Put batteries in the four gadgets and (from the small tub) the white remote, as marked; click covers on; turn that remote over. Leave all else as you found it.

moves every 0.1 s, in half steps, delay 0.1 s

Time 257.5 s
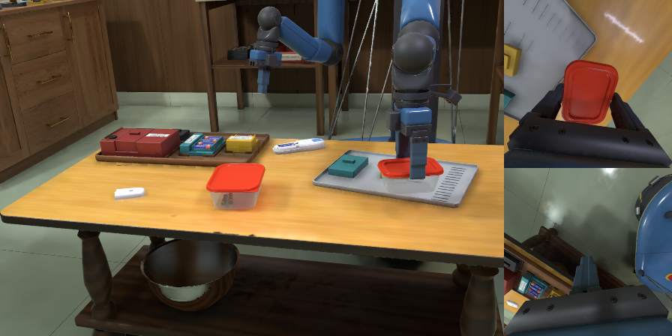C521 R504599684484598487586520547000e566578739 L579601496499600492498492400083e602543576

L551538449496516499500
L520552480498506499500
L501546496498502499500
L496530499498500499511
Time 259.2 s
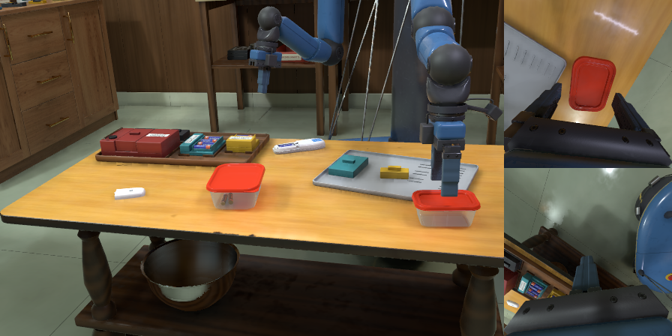C521 R504599684484598487586520547000e566578739 L587602494499600491486491401089e605544576

L479500602506508500500
L478516622507508498492
L476520628507508498500
L474520630509508498492
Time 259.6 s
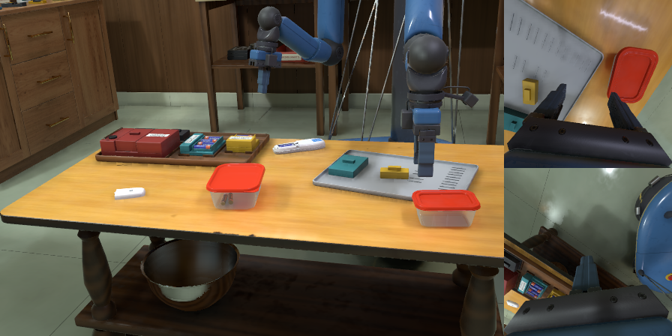C521 R504599684484598487586520547000e566578739 L583605517499600494481494402078e605562596

L474520628509510498500
L478518614509508498492
L483514589506506500500
L489510557504504499492
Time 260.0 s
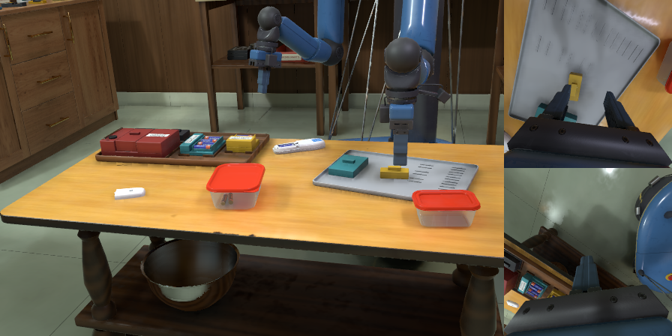C521 R504599684484598487586520547000e566578739 L578608541500600499475499403062e607571613

L495506526
L498502506502500501492
hold
L500500500500500500492
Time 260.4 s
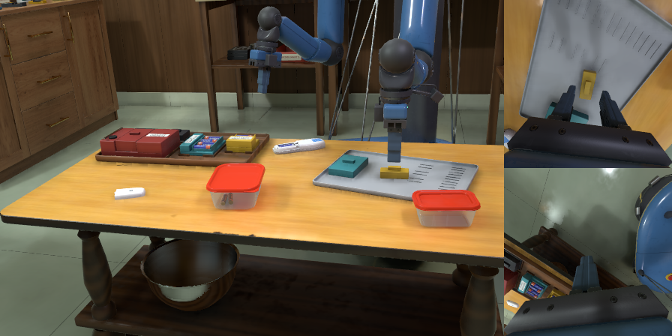C521 R504599684484598487586520547000e566578739 L578609544500600500474500403039e607572615

hold
L500500500500500500492
hold
L500498500500500500494
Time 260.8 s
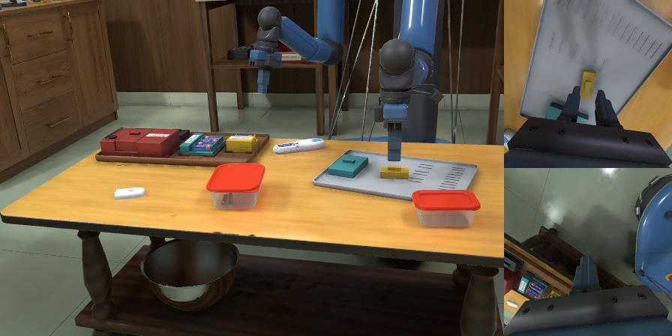C521 R504599684484598487586520547000e566578739 L578609544500600500474500403024e607572615

L500506500
L501524502
L503534503502500501500
L502532501
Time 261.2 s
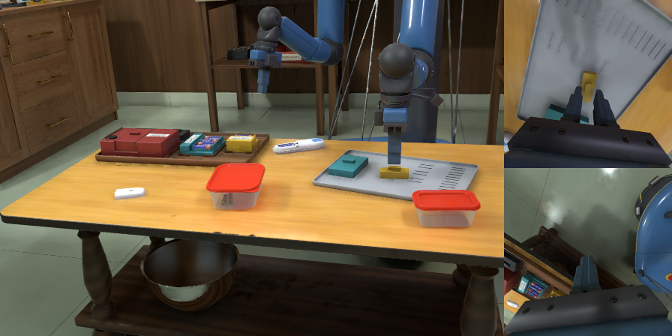C521 R504599684484598487586520547000e566578739 L578613544500600500474500403024e608572616

L500522500
L499510502
hold
hold
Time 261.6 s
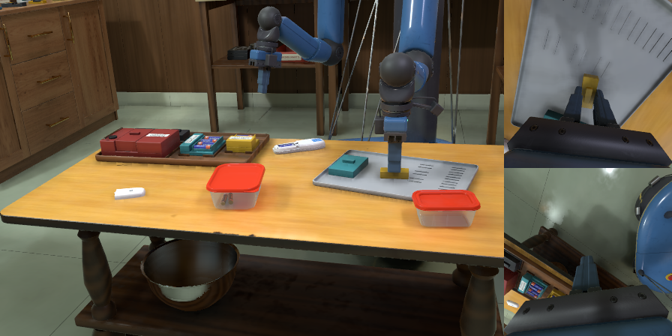C521 R504599684484598487586520547000e566578739 L578616545500600501474501403024e608572617

L500500500500500500476
hold
hold
hold
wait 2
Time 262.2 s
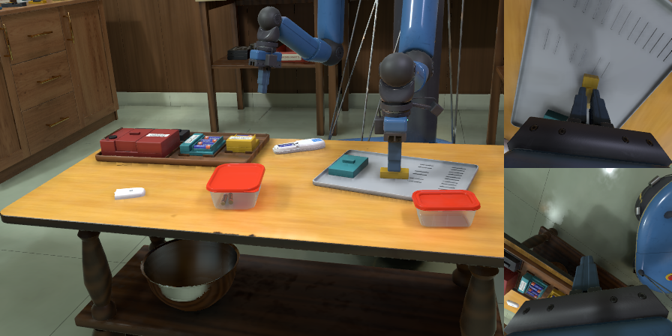C521 R504599684484598487586520547000e566578739 L578616545500600501474501403011e608572617

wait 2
L492472506
L479448517498500501500
L450448540493500502500
L423462562492500506500
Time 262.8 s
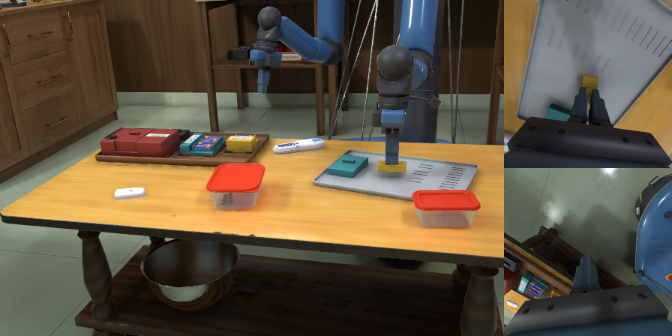C521 R504599684484598487586520547000e566578739 L572608549499600498474498403011e607573619

L408474573492500506500
L405484576497502505500
L403492578499502504500
L403498578501502504500
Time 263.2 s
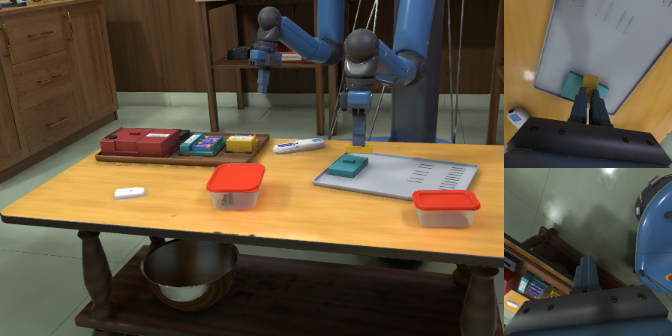C521 R504599684484598487586520547000e566578739 L554604563496600494474493404011e603574626

L403500578503502503500
L403500576
L401498575504500499500
L401496577506500500500
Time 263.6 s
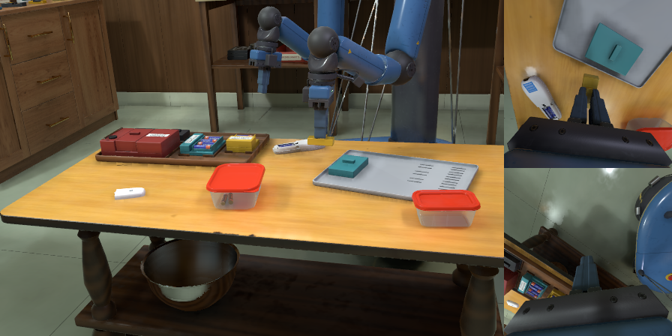C521 R504599684484598487586520547000e566578739 L533604580495600495473494404011e595573628

L403496578507502498500
L403496578505502495500
L403494578503502495500
L403494576503502495500
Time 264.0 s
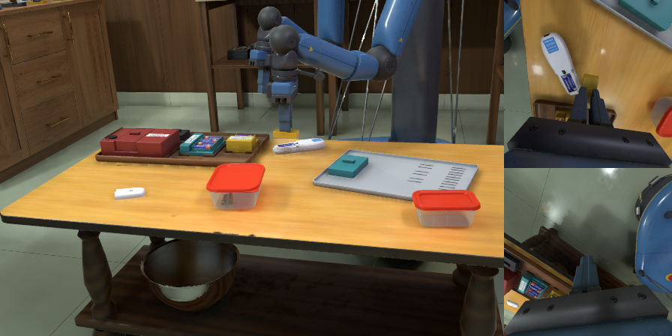C521 R504599684484598487586520547000e566578739 L512603598498600499472499404011e581568629

L404496574
L409496571
L432504552
L460512533
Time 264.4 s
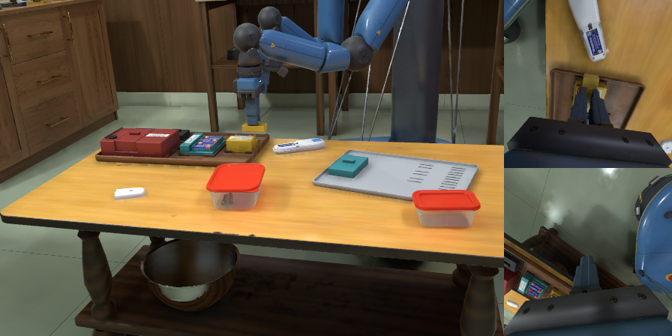C521 R504599684484598487586520547000e566578739 L491603615501600500471500404011e567560633

L482510514
hold
hold
hold
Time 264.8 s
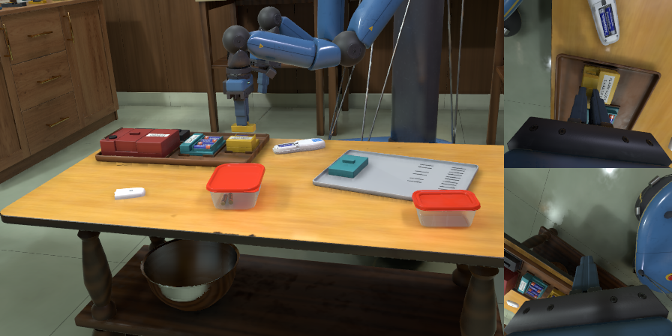C521 R504599684484598487586520547000e566578739 L489604616500600500471500404011e565559633

hold
L502506499
L503512497
hold
L501502498
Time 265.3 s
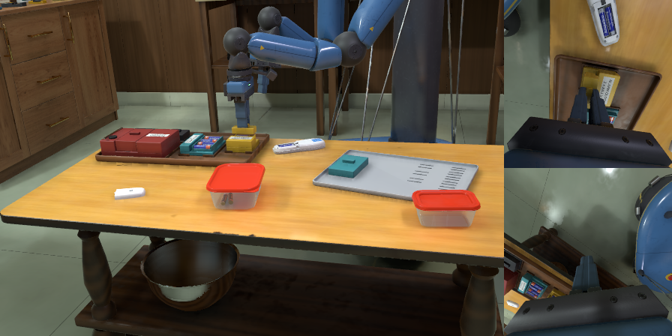C521 R504599684484598487586520547000e566578739 L489606616500600500471500404011e566559633

hold
hold
L499508502498498499500
L499516502
L499512502500498500500
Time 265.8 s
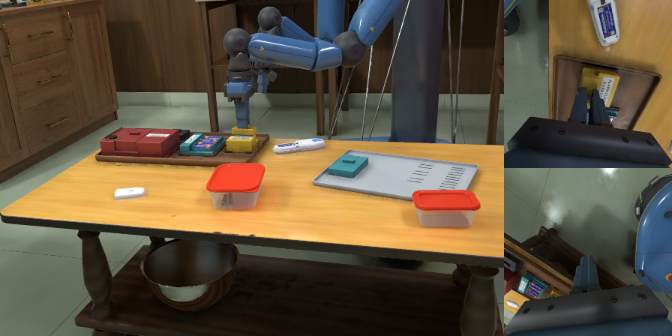C521 R504599684484598487586520547000e566578739 L489607616500600499472499404011e566559634

hold
L502512501
hold
L502510501
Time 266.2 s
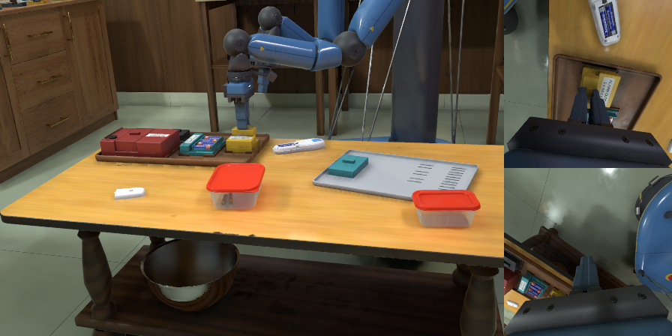C521 R504599684484598487586521547000e566578739 L489607616500600499473499404011e566559634

L502500501
L502488501
L500478500
L500476500
L500490500
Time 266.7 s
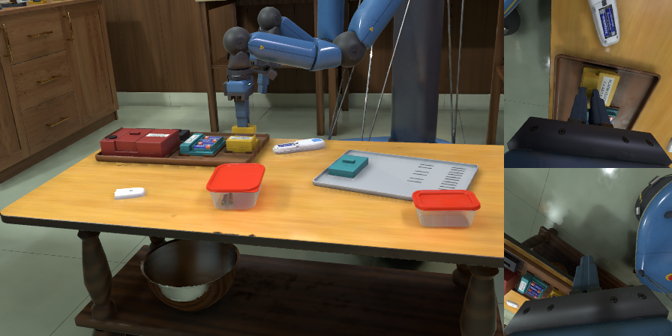C521 R504599684484598487586520547000e566578739 L489604616500600500473500404011e566559633

L500506500
L500508500
hold
L500500500
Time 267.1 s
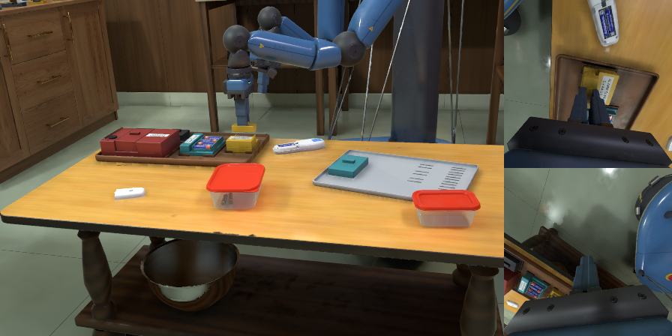C521 R504599684484598487586520547000e566578739 L489604616500600500473500404011e566559633

hold
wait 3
L500508500
L502518501500502500500
L502520501
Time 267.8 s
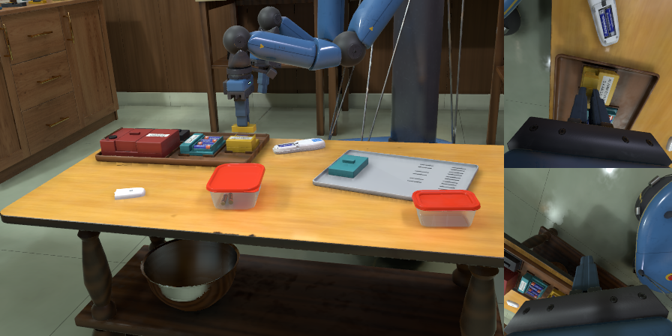C521 R504599684484598487586520547000e566578739 L489606616500600500472500404011e566559633

L500514500
hold
hold
hold
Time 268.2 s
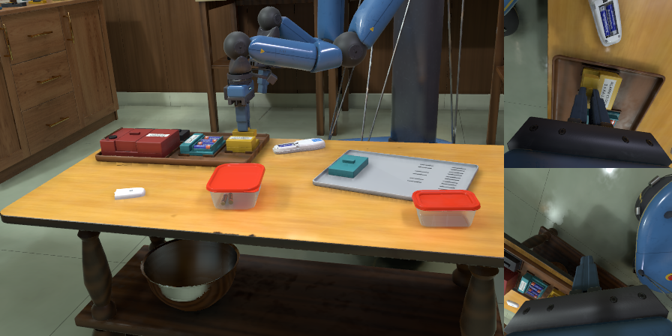C521 R504599684484598487586520547000e566578739 L489608616500600500472500404011e566560633

L502516501
L502530501
L500532500
L500530500
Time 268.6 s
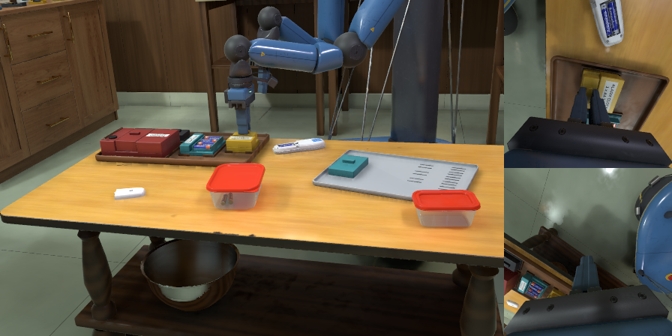C521 R504598684484598486586521547000e566578739 L489611616500600500472500404011e566559633

L502532501
L502532501
hold
hold
L502522501
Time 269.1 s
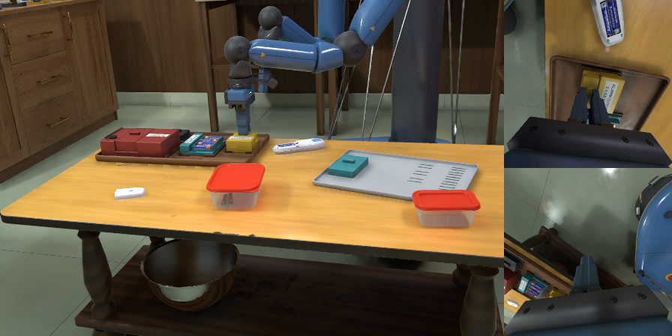C521 R504599684484598486586521547000e566578739 L489611616500600499472500404011e566560633

L502514501
L500506500
L500500500500500500510
L500498500500500500508
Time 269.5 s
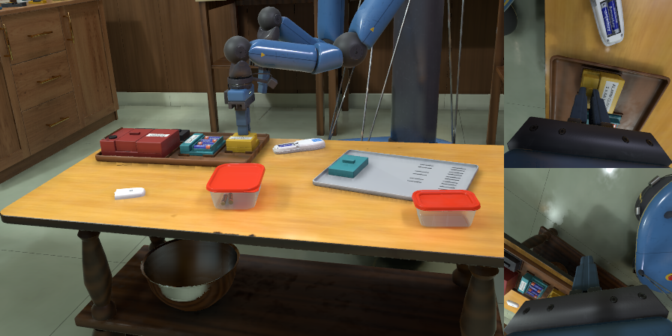C521 R504599684484598487586520547000e566578739 L489611616500600500472500404011e567560634

hold
hold
hold
hold
